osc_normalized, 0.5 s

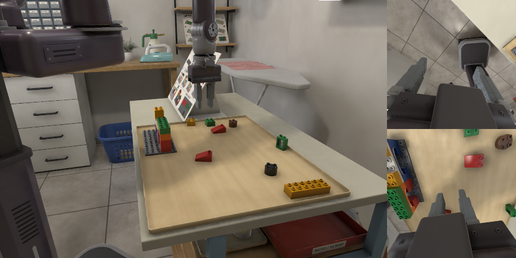R 370 -280 127, -1 0 -100, 77 -64 -1, 29. L 411 262 311, -1 0 -100, -27 -96 0, 94. Base. Camera -341 -677 362, 79 49 -37, 52 -85 -2

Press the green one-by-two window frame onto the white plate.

[0.135, -0.721, -0.102, -0.001, -0.003, 0.089, 0.37, -0.002, -0.002, 0.001, 0.000, 0.000, 0.000, -1.00, 0.000, 0.000, 0.000]
